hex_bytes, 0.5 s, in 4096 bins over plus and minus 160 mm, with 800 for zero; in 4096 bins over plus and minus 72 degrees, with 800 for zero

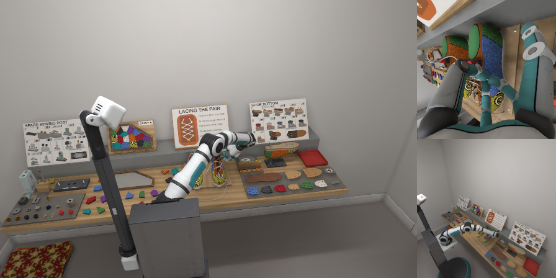R 55 1077 1503, -62 71 33, 34 62 -71, 2, tips 0 -8 132, 91 -30 144, 6 7 132, -6 7 133, -90 -29 144. Base. Camera 1203, -3 53 85, 100 5 0

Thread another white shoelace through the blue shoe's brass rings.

70E58546862D971736FFF800800800800800800800800800800800800800800800800800800
